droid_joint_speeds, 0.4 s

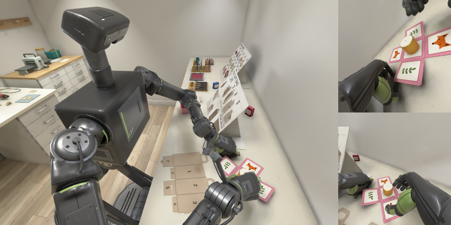R joints 57 47 -70 109 60 -37 54, 491 -46 94, -7 59 -80, 95 30 13, 57, tips 15 9 124, 21 81 125, 4 82 126, -12 81 121, -28 83 109. L joints 46 34 -72 115 11 -88 70, 472 120 -2, 11 12 -99, -99 -3 -11, 14, tips 17 -27 106, 17 -68 107, 6 -43 74, -10 -40 66, -21 -39 60. Torso joints 388. Base. Camera 359 -408 641, -24 77 -59, 97 24 -7

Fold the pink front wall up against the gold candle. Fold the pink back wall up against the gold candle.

[-0.26, 0.03, -0.13, -0.14, 0.26, 0.56, -0.46, 0.60, 0.001, 0.024, -0.003, -0.001, -0.006, -0.001, 0.000, -0.008, -0.002, 0.000, 0.000, 0.000, 0.000, 0.000, 0.000, 0.00, 0.00, 0.00, 0.00, 0.00, 0.00, 0.00, 0.84, 0.001, 0.003, 0.001, 0.000, 0.000, 0.000, 0.000, 0.000, 0.000, 0.000, 0.000, 0.000, 0.000, 0.000, 0.000, 0.000, 0.000, 0.000, 0.000]
